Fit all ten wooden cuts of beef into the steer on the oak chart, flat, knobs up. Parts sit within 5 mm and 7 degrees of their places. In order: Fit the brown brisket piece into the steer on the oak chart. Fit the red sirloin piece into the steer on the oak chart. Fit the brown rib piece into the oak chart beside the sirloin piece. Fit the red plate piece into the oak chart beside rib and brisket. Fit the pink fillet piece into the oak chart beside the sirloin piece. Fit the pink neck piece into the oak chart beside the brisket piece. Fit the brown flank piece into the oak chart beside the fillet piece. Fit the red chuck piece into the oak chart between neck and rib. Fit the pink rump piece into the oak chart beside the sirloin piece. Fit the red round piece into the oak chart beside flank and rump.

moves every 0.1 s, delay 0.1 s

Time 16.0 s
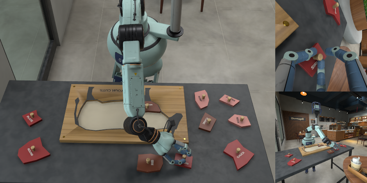C548 R545796426580558483509460409020t500482647i516509646m484509647e490710508

Rt500505500i496498500m504498500
Rt500502499i498499499m503498498
Rt500504497i495497497m507495495
Rt500505496i494496496m509494494
R500498500t500507497i494496497m508494496
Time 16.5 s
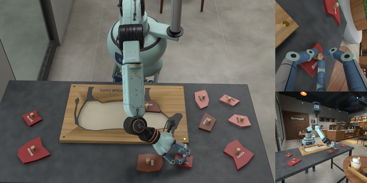C548 R545796426580558483509460409013t500484646i511506645m487509646e490710508

R500492500i496498498m506494497
R499486501500501499500i497499499
R494482504500506499500m506493497
R489481507500512500500
R485484509500516500500
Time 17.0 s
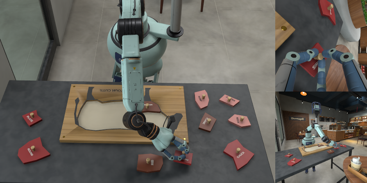C548 R542788427578557475500460408012t500485646i509506644m488509646e489699512

R483489510500518500500
R483492511501518500500i497498498m505492496
R483494511501519500500
R483495511500519501500
R483496511500519501500
